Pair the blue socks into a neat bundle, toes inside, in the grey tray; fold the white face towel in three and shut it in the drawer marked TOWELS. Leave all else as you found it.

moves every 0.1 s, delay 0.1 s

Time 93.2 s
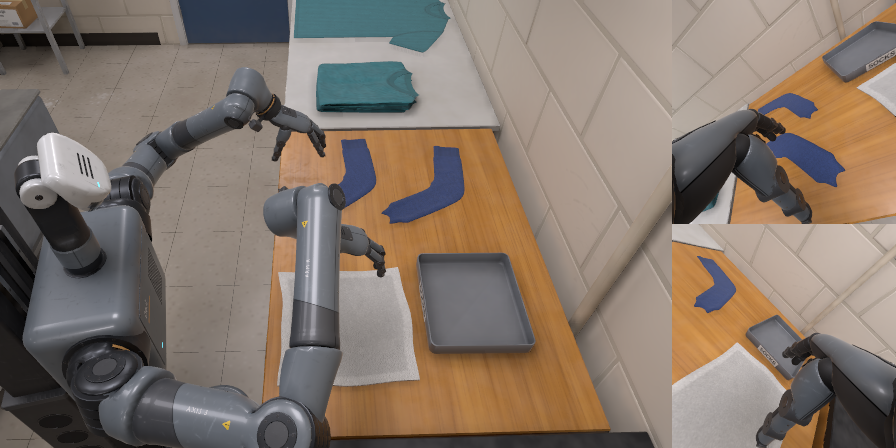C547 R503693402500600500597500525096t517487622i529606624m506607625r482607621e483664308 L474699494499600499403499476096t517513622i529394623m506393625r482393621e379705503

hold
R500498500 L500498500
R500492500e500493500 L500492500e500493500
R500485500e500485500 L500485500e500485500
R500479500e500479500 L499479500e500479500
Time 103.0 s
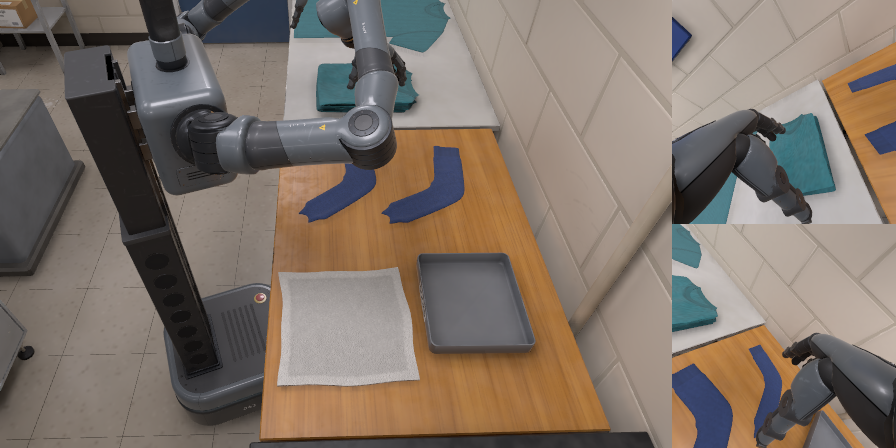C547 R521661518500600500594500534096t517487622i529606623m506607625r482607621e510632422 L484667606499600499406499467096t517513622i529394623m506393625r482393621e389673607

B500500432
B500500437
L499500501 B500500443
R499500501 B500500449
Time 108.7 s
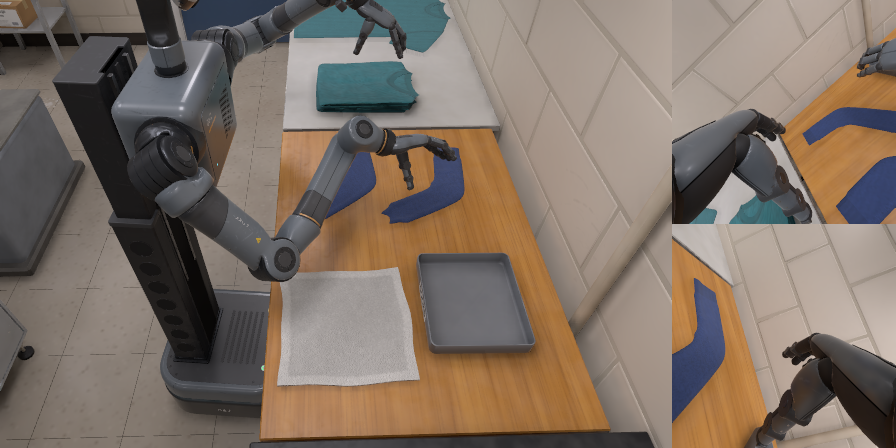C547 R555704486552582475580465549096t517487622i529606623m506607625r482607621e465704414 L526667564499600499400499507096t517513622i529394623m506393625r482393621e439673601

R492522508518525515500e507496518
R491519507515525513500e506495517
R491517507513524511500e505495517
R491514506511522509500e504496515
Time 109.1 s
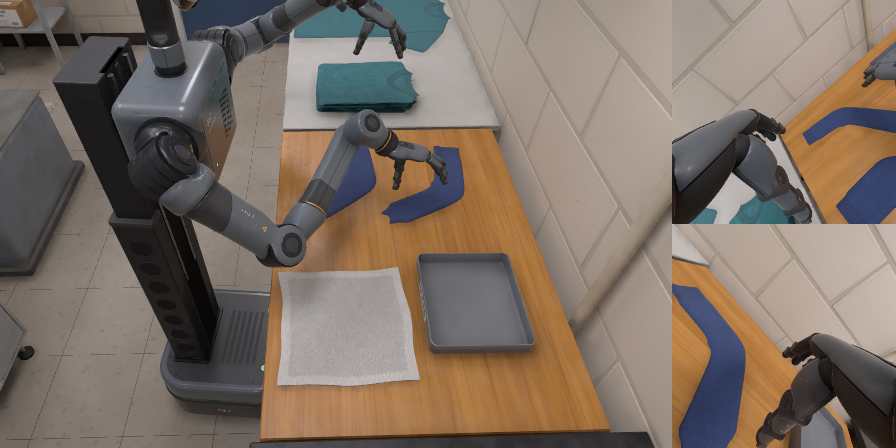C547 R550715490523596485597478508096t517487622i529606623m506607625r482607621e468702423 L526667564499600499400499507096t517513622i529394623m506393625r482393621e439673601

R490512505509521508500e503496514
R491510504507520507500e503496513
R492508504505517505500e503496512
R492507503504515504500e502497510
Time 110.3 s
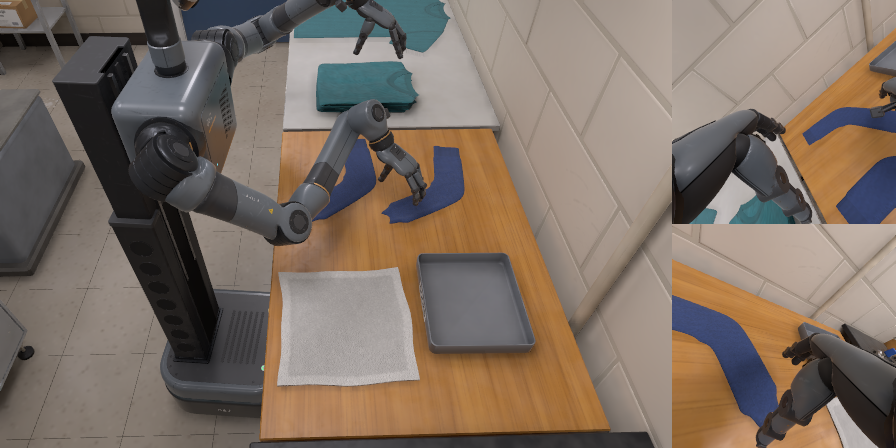C547 R541724494500600500585500447096t517487622i529606623m506607625r482607621e470698434 L526667564499600499400499507096t517513622i529394623m506393625r482393621e439673601

hold
R500501499t500501500i500499500m500499500r500499500 L509510499500502500500t500499500i500501500m500501500r500501500
R500502499t500506502i499494501m500493500r501493500 L519522497500505500500t500494502i499506501m500507500r501507500
R500504500t500511502i499489501m500488500r501488500 L527532496500507500500t500489502i499511501m500512500r501512500
R500505500t500514501i499486501m500488500r501488500 L532536496500508500500t500486501i499514501m500512500r501512500
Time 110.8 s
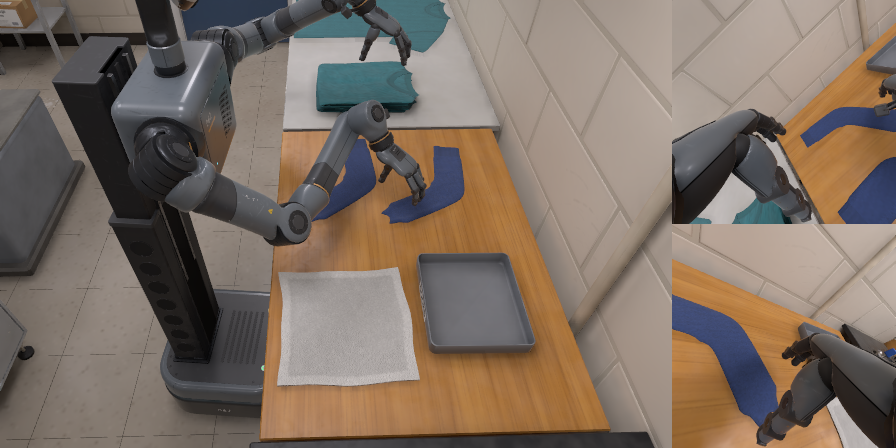C547 R541725494500600500585500448095t517491623i529601624m506603625r482602621e470699434 L531673564499600499401499512095t517509623i529399624m506397625r482398621e440674601

R500505500t500513500i499488500m500488500r501488500 L534539495500508499500t500488500i499512500m500512500r501512500
R500505499t500509499i499489500m500488500r501488500 L535541495500508499500t500491499i499511500m500512500r501512500
R500505499t500510500i499489500m500488500r501488500 L535541495500509499500t500489500i499511500m500512500r501512500
R500505500t500512500i499489500m500488500r501488500 L536541495500509499500t500487500i499511500m500512500r501512500
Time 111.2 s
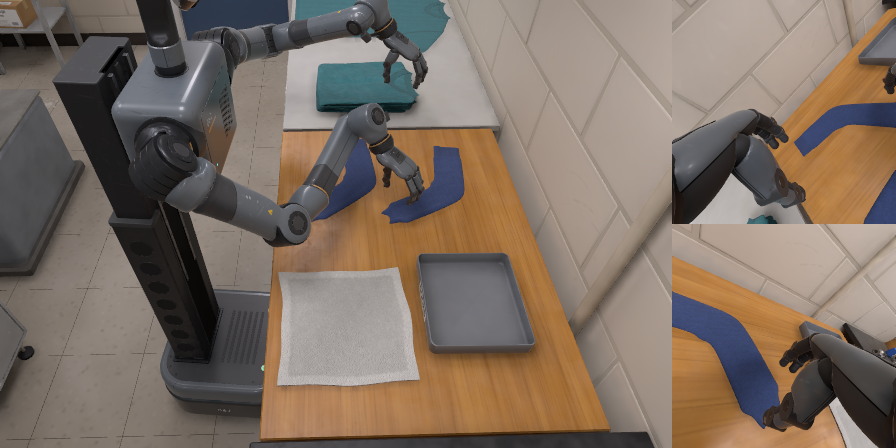C547 R541727494500600500585500448063t517506623i527585625m506587625r484586621e470699434 L546690562499600499403499524064t517494623i527415625m506414625r484414621e445677598

R500505500t500507500i500498500m500499500r500495500 L536541495500509499500t500494500i500502500m500501500r500505500
R500505500t501518498i499493499m500497499r500496500 L536541495500509499500t501483498i499508499m500503499r500504500
R500505499t500501500i500498500m500496500 L536541495500509499500t500499500i500502500m500503500
R500505499t500504500i500495500m500497500 L535541494500508499500t500496500i500504500m500503500
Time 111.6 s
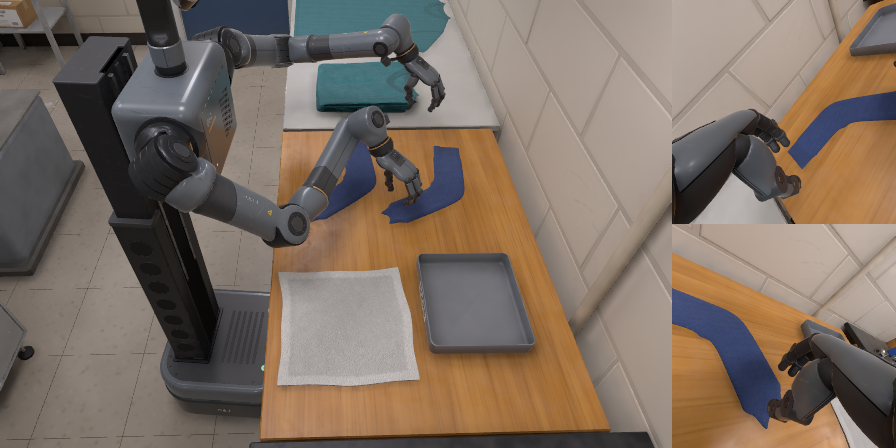C547 R541729494500600500585500448040t518521623i526576624m506580624r485578621e469700434 L561708560499600499407499537041t518479623i526424624m506420624r485422621e454681592

R500505500t499495500i500501500m500498500 L535541494500508499500t499504500i500499500m500503500
R500505500m500499500 L535542495501509499500
R500510500t500498500i500501500 L532543495501508499500t500502500m500501500
R500517499 L527545496500507499500
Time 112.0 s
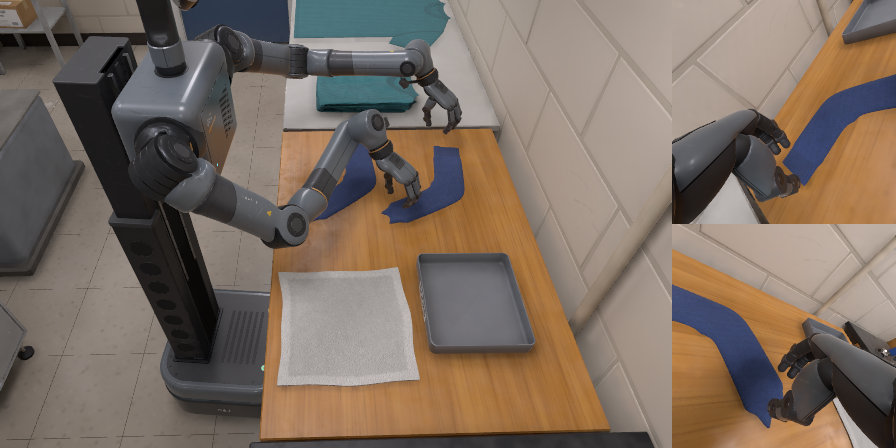C547 R541732494500600500585500448042t517518623i526576624m506577624r485577621e469700434 L576725557499600500412499548041t517482623i526424624m506424624r485423621e466684582

R499526499 L517544497
R499531500 L508540498500502499500
R499528500 L502531499
R499521500 L500520500
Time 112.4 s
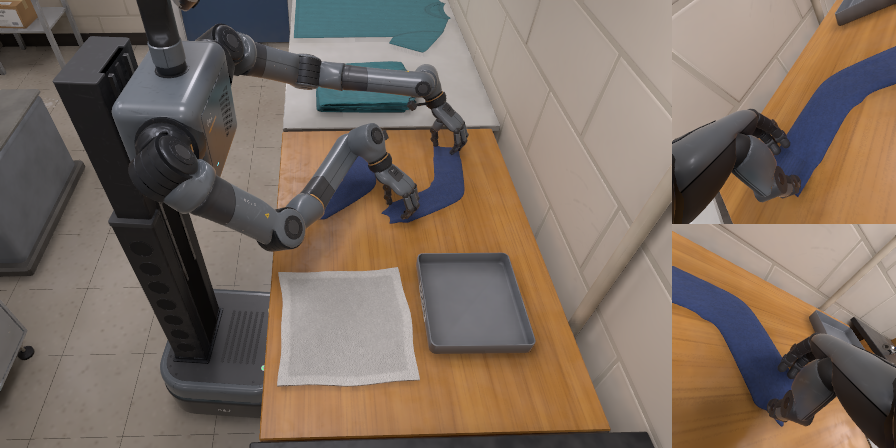C547 R541743494500600500585500448042t517518623i526576625m506576624r485577621e466702434 L582743556499600500415499553042t517482623i526424624m506424624r485423621e475686572

R499511500 L500510500
hold
hold
Rt500502500i500498500m500498500r500497500 L501506501t500498500i500502500m500502500r500503500
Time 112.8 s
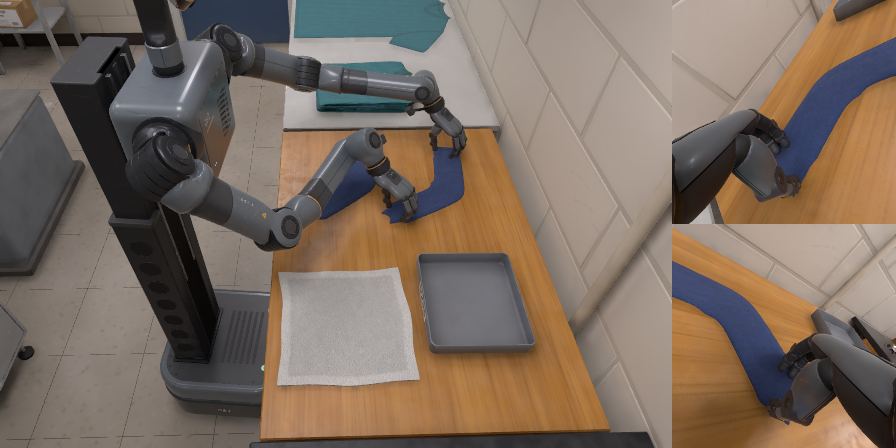C547 R541745494502600500585498448042t517518623i526577625m506576624r485577621e466703434 L582746556501600500415501553042t517482623i526424624m506424624r485423621e475687570

R501507500t500504500i500495500m500496500r500495500 Lt500495500i500504500m500504500r500505500
R501506500r500495500 Lr500505500
R501505499m500496500r500495500 L500505501i500504500m500504500r500505500
R500504500t500503500i500495500m500496500r500495500 Lt500496500i500504500m500504500r500505500
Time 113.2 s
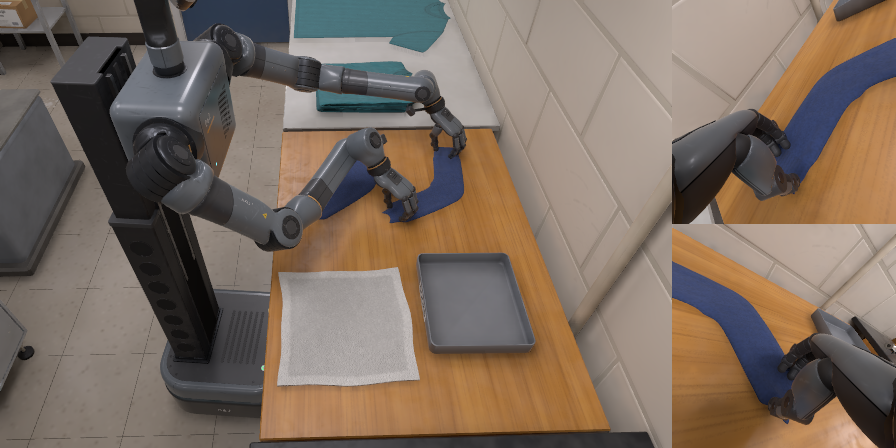C547 R541745494501600500585499448037t517521623i526575625m506573624r485572621e466703434 L582746556501600500415501553036t517479623i526427624m506428624r485428621e475687570

Rt500503500r500495500 Lr500505500
Rt500503500i500495500m500496500r500494500 Lt500496500i500504500m500504500r500505500
R500503500t500503500i500495500m500496500r500494500 L500504501t500496500m500504500r500505500
Rt500503500r501494500 Lt500496500i500504500r500505500
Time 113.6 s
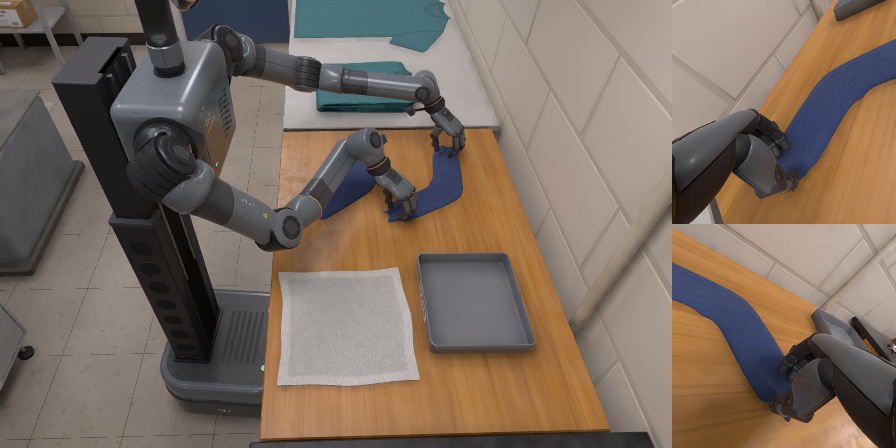C547 R541745494501600500585499448030t517524623i526571625m506569624r486565621e466703434 L582746556501600500415501553029t517476623i526430624m506432624r486434621e475687570

Rt500503500i500495500m500496500r501494500 Lt500496500m500504500r500505500
Rt500504500i500495500r501494500 Lt500496500i500504500r500505500
Ri500495500m500496500r501494500 Lt500496500m500504500r500506500
Rt500504500i500495500m500496500r501494500 Lt500495500i500504500m500504500r500506500
